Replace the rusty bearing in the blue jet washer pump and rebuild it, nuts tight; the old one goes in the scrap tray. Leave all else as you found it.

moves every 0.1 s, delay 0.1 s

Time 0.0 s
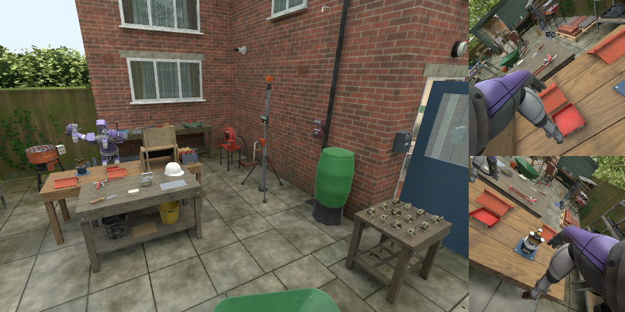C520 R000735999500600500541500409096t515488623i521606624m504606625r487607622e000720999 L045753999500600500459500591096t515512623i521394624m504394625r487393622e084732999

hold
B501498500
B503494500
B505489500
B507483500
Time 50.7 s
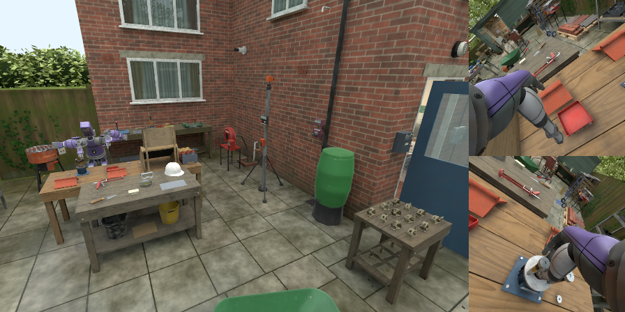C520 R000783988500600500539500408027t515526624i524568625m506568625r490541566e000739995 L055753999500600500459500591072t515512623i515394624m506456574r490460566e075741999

R500500500500476500500t500505500i500495500m500495500e480502505
R500500500500456500500t500501500i499500500m501500500
R499500500500448500500t501507498i499497499m500497499r500500499
R499499499500448499500t501513496i499494498m500494498r500500497
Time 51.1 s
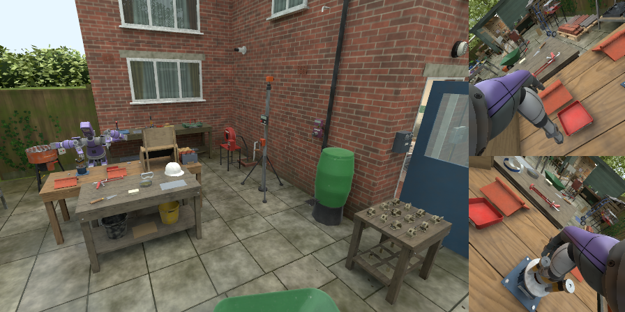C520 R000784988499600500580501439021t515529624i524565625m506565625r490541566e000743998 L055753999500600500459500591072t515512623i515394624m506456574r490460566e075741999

R500499500500449499500t501516495i499491497m499492497e489511503
R501499500500451499500r500500497
R501499500500450499500i499491498m500492497r500500497
R500499500500447500500t500515495
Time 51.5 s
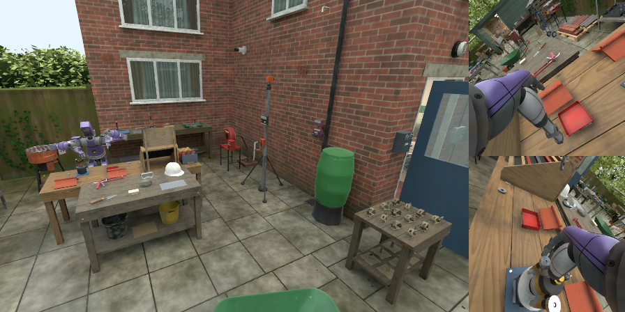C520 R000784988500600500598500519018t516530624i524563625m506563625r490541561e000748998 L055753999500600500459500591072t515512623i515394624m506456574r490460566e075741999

R500499500500446500500r500500497e535508489
R500499500500444500500 Le500502498
R500499500499444499500r500501497
R500499501499443500500e552498494
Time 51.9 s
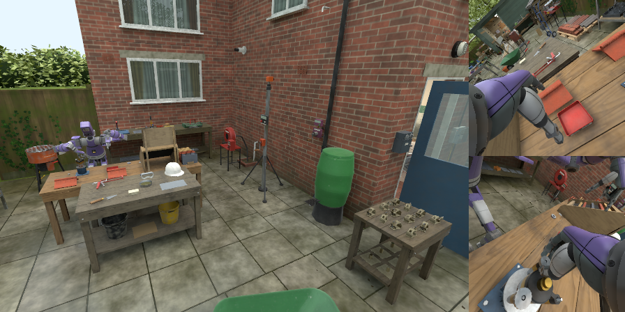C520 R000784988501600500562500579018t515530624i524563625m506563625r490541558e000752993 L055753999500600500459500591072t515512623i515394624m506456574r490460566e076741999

R500499501499443500500
R500499501500443501500r500501498e552483502
R500499501499445501500e547471505
R501499501499450501500e538458511 Le500500500
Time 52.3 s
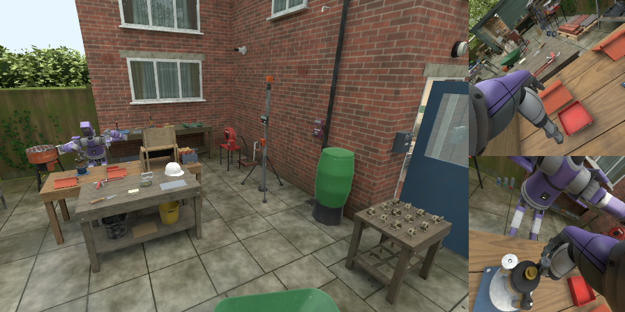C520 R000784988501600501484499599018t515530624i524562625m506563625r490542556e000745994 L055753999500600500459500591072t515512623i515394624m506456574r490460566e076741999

R500499500499451501500t501512497i499494498m500495498e534451516
R500499500499448500500t500504499i499498499m500499499e530452520
R499499500499453500500t499500500i500501500m500501500r500500501e523463518
R499499499499490501500t499499500i500501500m500502500
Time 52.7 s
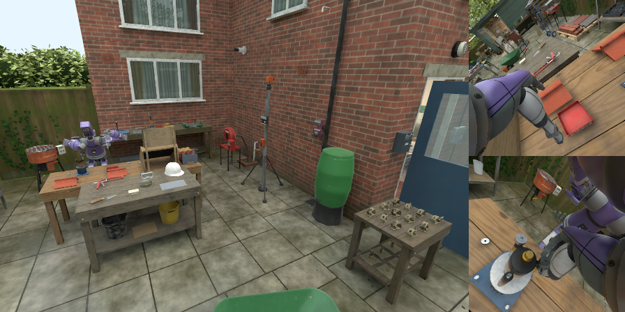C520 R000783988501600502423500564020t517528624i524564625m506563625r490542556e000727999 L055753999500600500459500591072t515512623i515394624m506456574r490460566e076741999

R499499499499532501500t498498500i500501500m500502500e490498498
R498500499499552501500t499498500i500502500m500503500
R499500499499555500500t500497500i500503500m500503500
R499501500500557500500e454507489
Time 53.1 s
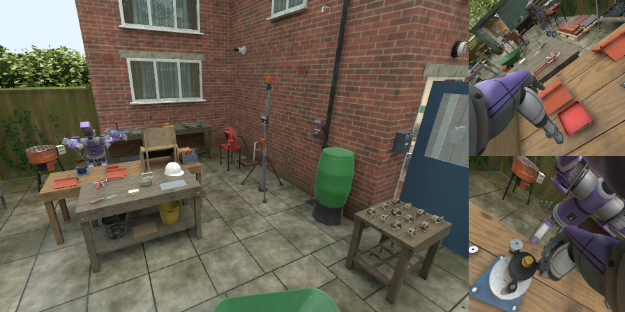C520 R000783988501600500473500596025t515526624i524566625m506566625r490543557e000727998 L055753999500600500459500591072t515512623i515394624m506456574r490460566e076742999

R499501500500557500500t500499500i500502500m500502500r500499503e445516489
R499500500500557500500r500498506e441517493
R499500499500557500500i499501500r500498506
R499500500500557500500r500499505
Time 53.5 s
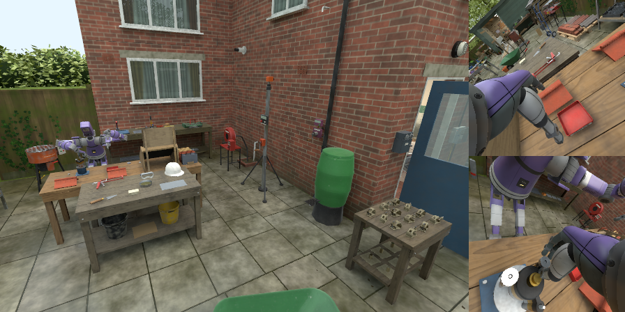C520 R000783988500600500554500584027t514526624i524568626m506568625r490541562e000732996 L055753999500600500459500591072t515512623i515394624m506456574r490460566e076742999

R499501500499557499500e450488513
R499500500499553499500r500500502
R499500500500551499500m500501500
R500500501500545499500r500500501
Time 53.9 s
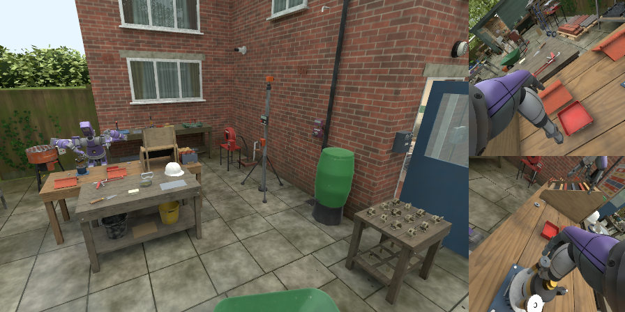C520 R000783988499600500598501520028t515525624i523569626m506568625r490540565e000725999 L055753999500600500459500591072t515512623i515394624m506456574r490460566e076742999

R500499501500540499500r500500501
R500500501500536499500e500473514
R500500501500535500500e503481509
R500500501500535500500e506491503
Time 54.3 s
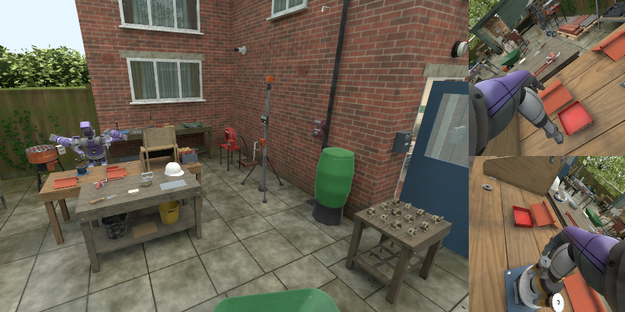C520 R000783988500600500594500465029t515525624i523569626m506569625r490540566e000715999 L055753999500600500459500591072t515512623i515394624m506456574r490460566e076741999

R501500500500537500500e508499497
R501500499500542500500t500505500i500495500m500496500e515506491
R501500499500550500500e526514484
R501499499499542500500i500494500m500496500e527514485
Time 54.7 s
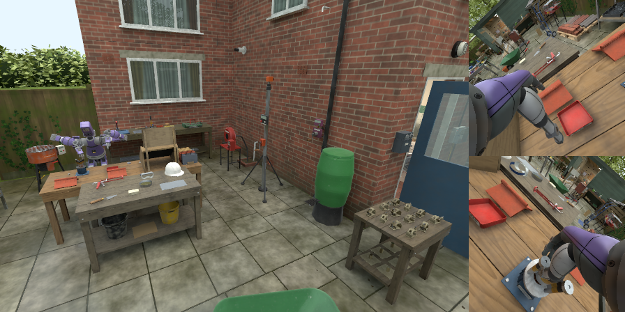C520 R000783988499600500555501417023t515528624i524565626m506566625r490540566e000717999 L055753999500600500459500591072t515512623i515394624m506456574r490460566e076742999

R500499500499521500500t500499500i500499500m500496500
R500500500500506500500m500496501
Rt501504499i500497499m500499500
Rt501511498i499494499m500498499r500500499
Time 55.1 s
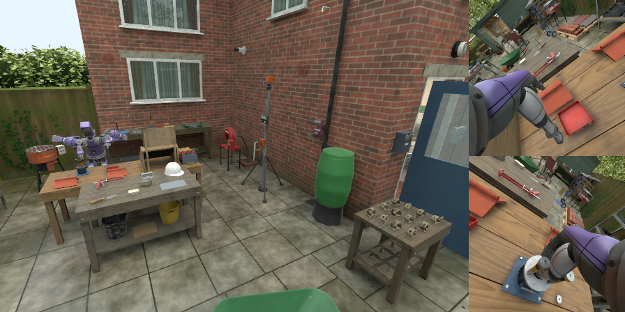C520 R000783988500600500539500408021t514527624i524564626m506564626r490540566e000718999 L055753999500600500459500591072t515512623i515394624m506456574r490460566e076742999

Rt501512498m500498498r500500497
Rt502512497i499494498m500496498
Rt502512497i499493498r500500497
R501501501r500500497
Rt501513496
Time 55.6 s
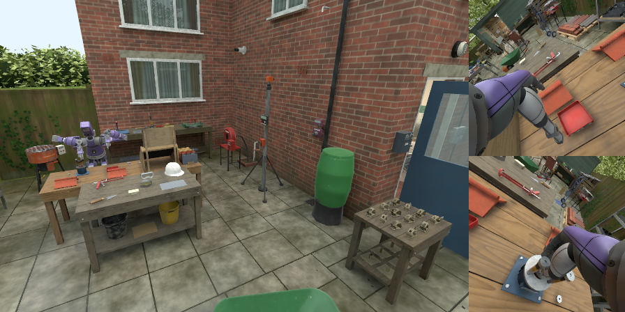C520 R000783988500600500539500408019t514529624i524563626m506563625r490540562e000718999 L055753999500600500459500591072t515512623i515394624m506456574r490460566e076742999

Ri499492498m500495498r500500497
Rt502515495i499491497
R501500500500496500500t503516495i499490497m499493497r500501497
R501500500500477500500e478520496
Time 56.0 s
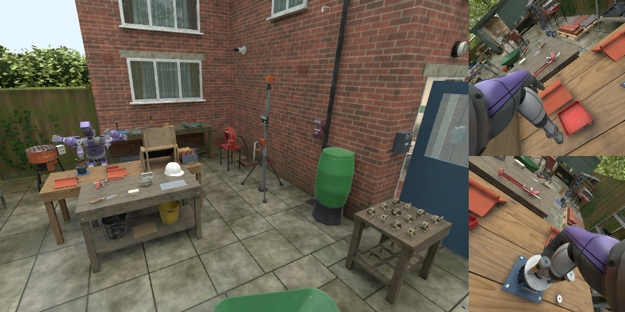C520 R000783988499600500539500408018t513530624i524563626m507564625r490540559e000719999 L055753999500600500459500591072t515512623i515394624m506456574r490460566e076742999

R500500500500457500500i498491497r500501498
R499500500500450500500
R500500500500452500500
R500500500500455500500r500501499
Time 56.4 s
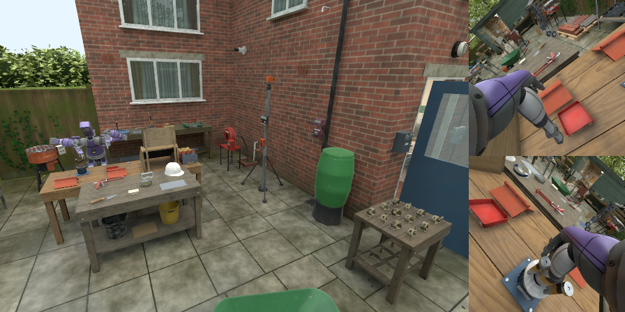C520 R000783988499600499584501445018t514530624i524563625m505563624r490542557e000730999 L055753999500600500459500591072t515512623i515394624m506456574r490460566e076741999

R500500500500456499500
R501500500500457499500e505534490
R501500500500452500500e517541486 Le500500500
R500501500500446500500
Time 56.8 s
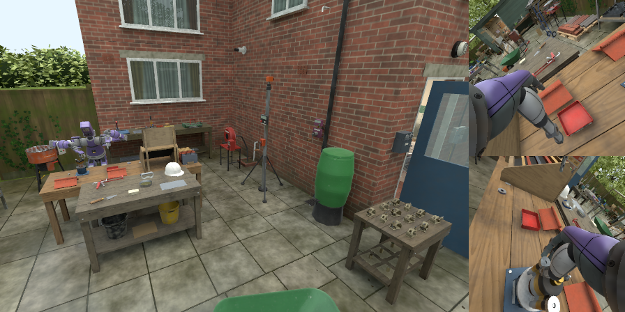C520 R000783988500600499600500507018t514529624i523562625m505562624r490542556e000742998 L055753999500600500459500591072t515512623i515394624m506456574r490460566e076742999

R500500500500443500500
R500500501500442500500t501517495m501495498r500501500
R500501501500442501500e554500491
R500500501499442501500
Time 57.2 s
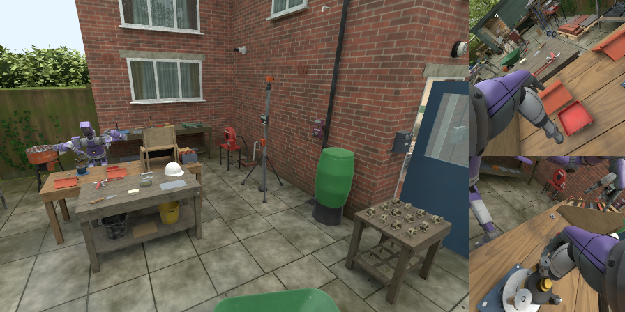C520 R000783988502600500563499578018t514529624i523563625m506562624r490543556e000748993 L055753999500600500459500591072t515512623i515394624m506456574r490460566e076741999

R500500501499442501500e557492499
R500501501499443501500e553485503
R500500501499444501500e547472509 Le500501499
R500500501499445501500t501514497i499492498m499496499e542458514
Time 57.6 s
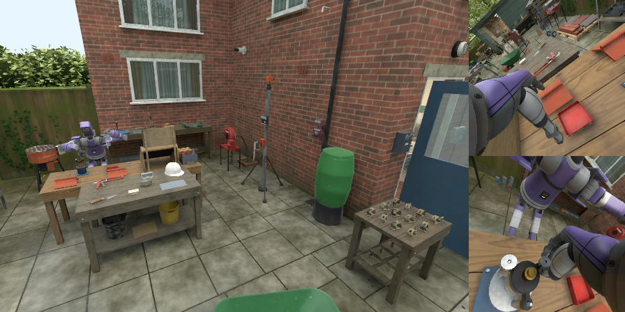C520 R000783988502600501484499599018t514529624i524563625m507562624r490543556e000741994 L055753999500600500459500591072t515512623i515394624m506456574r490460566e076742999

R500500500498444501500t500506498i500497499m500499499e536451520
R499500500498447502500t499500500i499500500m500501500e530460520
R499500500499480502500t499498500i499501500m501502500
R499500499499524502500t499498500i500501500m500502500e493497500
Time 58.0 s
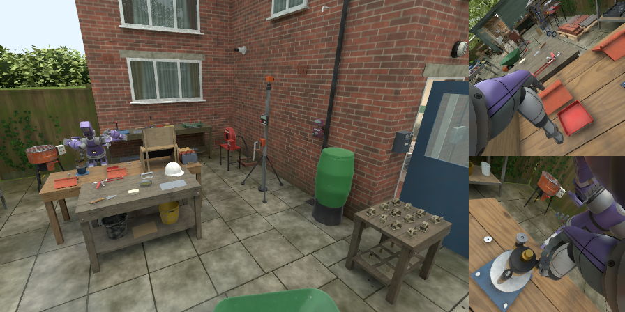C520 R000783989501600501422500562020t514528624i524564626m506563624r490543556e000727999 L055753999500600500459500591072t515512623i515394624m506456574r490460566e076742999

R499500498499549501500t500498500i500502500m500503501e481499495
R499499499499557501500t501497500i500503500m500503500
R499499500500556500500t500498500e456507489
R499500500500556500500t500499500i500502500m500502500r500499502e447516488
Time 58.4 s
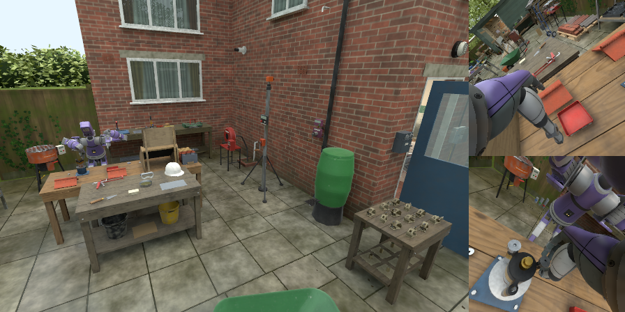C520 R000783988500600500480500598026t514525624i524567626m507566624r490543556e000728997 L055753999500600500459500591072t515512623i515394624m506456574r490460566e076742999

R499500499500556500500t501500500r500499505e442519492
R499500499500556500500m500502501r500499505
R499499500500557500500r500499505
R498500500500557500500r500499504e448486513
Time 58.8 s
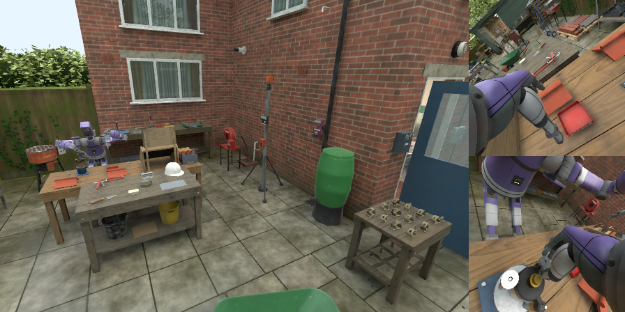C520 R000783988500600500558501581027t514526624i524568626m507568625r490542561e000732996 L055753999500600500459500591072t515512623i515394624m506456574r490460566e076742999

R498501500500556499500r500498504e455486515
R499500501499552499500
R500500501499547499500
R501498501500540499500r500500501
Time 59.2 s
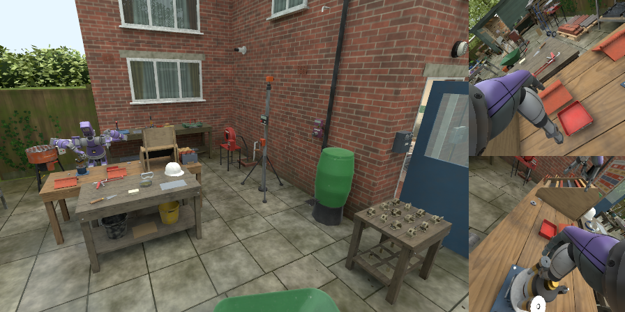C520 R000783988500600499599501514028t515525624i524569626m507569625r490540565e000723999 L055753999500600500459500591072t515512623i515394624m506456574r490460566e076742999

R500499501500536500500
R499500500500536500500e504475512
R500500500500536500500e505489504
R500501500500536500500e507500497
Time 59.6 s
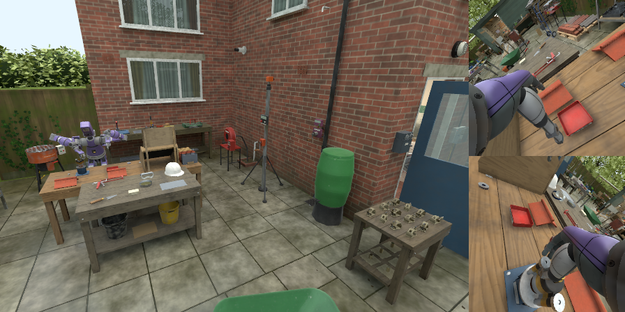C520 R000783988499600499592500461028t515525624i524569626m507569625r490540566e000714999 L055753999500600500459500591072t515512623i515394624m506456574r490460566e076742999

R501500500500540500500t500504500i500494499m500496500e513505492
R501500500500547500500m500495500e523512486
R501499499500546499500t500504500i500494500m500495500e528513485
R500500499499526499500t500504500i500501500m499500500
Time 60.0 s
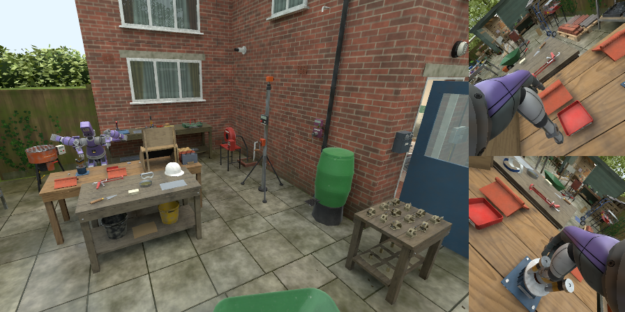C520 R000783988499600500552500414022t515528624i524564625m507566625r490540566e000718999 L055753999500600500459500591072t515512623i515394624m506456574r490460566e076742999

R500500500500508500500t501502500i499500500m499499500e508503497
Rt502509498i499497499m500496498r500500499
Rt502514496i499492498m500493497r500500497
R501500500500491500500t502516495i499491497m500492497e492511497
